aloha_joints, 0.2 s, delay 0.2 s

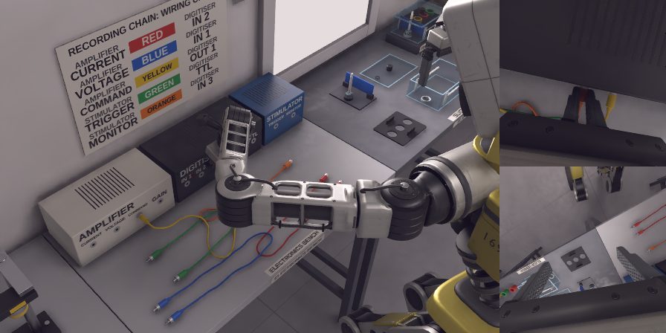R joints 124 43 -88 110 123 -104 73, 340 -150 1088, 0 0 -100, 0 100 0, 110. L joints 86 58 -93 89 -107 70 51, 546 353 837, 32 9 -94, 28 -96 0, 11. Torso joints 330. Base. Camera -405 785 1821, 64 -35 -69, -48 -88 0
[1.498, 1.015, -1.631, 1.552, -1.869, 1.219, 0.885, 0.10, 2.170, 0.744, -1.528, 1.928, 2.155, -1.819, 1.269, 1.00, 0.330, 0.000, 0.000, 0.000]

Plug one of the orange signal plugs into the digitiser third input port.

[1.501, 1.018, -1.632, 1.561, -1.874, 1.223, 0.891, 0.24, 2.169, 0.744, -1.528, 1.928, 2.154, -1.819, 1.268, 1.00, 0.330, 0.000, 0.000, 0.000]
